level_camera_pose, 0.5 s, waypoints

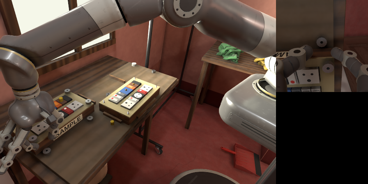R -269 475 399, 0 100 0, -62 0 -78, 32, tips 0 -29 176, 30 125 157, 0 27 178, -30 125 157. Camera 566, 4 57 82, 100 -7 0
R433619350500600500438500422032t500500500i500500500m500500500r500500500

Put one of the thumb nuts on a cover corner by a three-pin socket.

R432631350500600500438500422033
